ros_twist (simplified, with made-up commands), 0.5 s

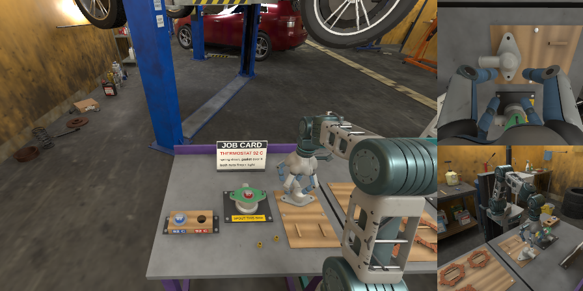R 525 -154 971, 0 0 -100, -69 72 0, 72, tips 0 -46 157, 46 0 157, 0 45 157, -46 0 157. Base. Camera 27 159 1558, 79 -3 -61, -4 -100 0

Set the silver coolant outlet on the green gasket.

twist: {linear: {x: 0.006, y: -0.075, z: -0.008}, angular: {x: 0.00, y: 0.00, z: 0.00}}
gripper: {position: 0.074}
thumb: {thumb_x: 0.000, thumb_y: 0.000, thumb_z: 0.000}
index: {index_x: 0.000, index_y: 0.000, index_z: 0.000}
middle: {middle_x: 0.000, middle_y: 0.000, middle_z: 0.000}
ring: {ring_x: 0.000, ring_y: 0.000, ring_z: 0.000}
cmd_vel: {linear: {x: 0.000, y: 0.000}, angular: {z: 0.000}}
